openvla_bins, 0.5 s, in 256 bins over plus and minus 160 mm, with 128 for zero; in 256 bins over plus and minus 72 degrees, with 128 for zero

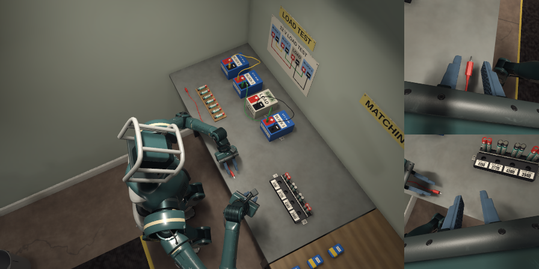R 215 272 1267, 46 -11 88, 80 48 -35, 30. L 158 187 1520, 34 89 30, -91 39 -14, 36. Base. Camera 1471, -9 -49 -87

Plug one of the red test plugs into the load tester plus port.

128 128 128 128 128 128 68 129 140 147 128 128 128 56 128 128 128
